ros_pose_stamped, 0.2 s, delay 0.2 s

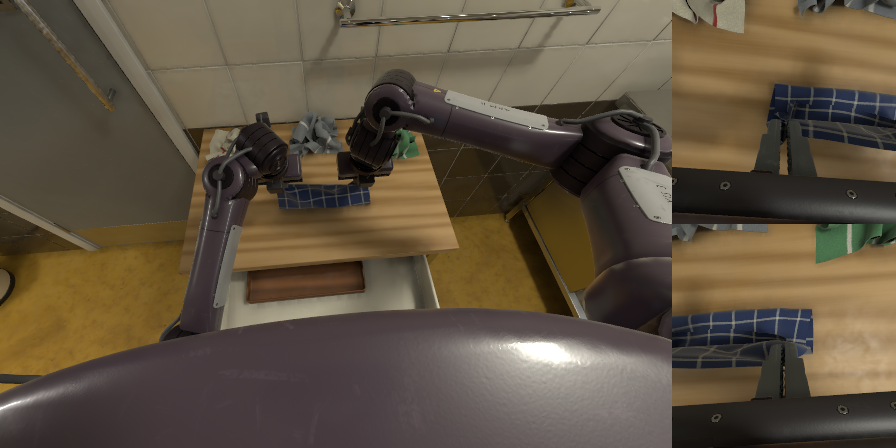R 532 -108 245, 36 0 -93, 0 -100 0, 2. L 536 79 245, 36 0 -93, 0 -100 0, 6. Base. Camera 121 -8 787, 47 -5 -88, -11 -99 0
right_pose: {position: {x: 0.5315, y: -0.1077, z: 0.2449}, orientation: {x: -0.983, y: 0.002, z: -0.185, w: 0.000}}
right_gripper: {position: 0.0019}
left_pose: {position: {x: 0.5361, y: 0.0787, z: 0.2447}, orientation: {x: -0.983, y: 0.003, z: -0.183, w: 0.002}}
left_gripper: {position: 0.0063}
base: {forward: 0.0000, left: 0.0000, turn_left: 0.000}

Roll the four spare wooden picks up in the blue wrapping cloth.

right_pose: {position: {x: 0.5480, y: -0.1094, z: 0.2514}, orientation: {x: -0.984, y: -0.002, z: -0.178, w: 0.002}}
right_gripper: {position: 0.0033}
left_pose: {position: {x: 0.5514, y: 0.0809, z: 0.2502}, orientation: {x: -0.985, y: 0.003, z: -0.175, w: 0.002}}
left_gripper: {position: 0.0050}
